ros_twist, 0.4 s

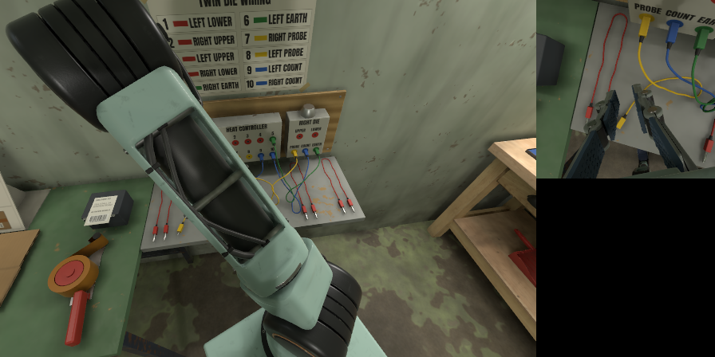R 590 113 172, 31 5 -95, 14 -99 -1, 23. Camera -12 96 749, 58 -34 -74, -50 -87 0

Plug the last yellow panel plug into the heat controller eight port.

twist: {linear: {x: -0.127, y: 0.044, z: -0.002}, angular: {x: -0.01, y: -0.01, z: 1.57}}
gripper: {position: 0.023}
